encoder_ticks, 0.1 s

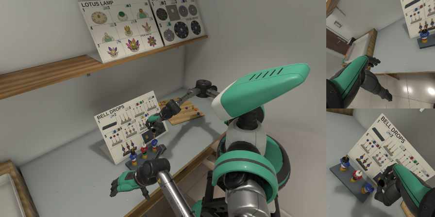R joints 93 46 -80 124 52 -95 86, 485 -109 165, 2 1 -100, 97 -23 1, 9, tips 17 30 107, 18 63 108, 6 45 62, -10 42 56, -22 42 51. L joints 51 98 -26 136 81 -71 45, 415 299 231, -1 0 -100, -100 0 1, 96, tips 15 12 123, 21 -106 124, 4 -106 125, -13 -107 122, -28 -104 102. Torso joints 222. Base. Camera 180 654 883, 26 -78 -56, -95 -31 0
3102,2576,1136,3458,2635,967,3031,9,17,30,107,18,63,108,6,45,62,-10,42,56,-22,42,51,2627,3163,1757,3597,2969,1244,2564,96,15,12,123,21,-106,124,4,-106,125,-13,-107,122,-28,-104,102,222,0,0,2048

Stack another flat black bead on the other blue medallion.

3097,2573,1132,3458,2628,969,3035,0,18,33,104,19,57,105,6,44,63,-10,43,56,-21,41,51,2627,3163,1757,3597,2969,1243,2564,96,15,12,123,21,-106,124,4,-106,125,-13,-107,122,-28,-104,102,222,0,0,2048
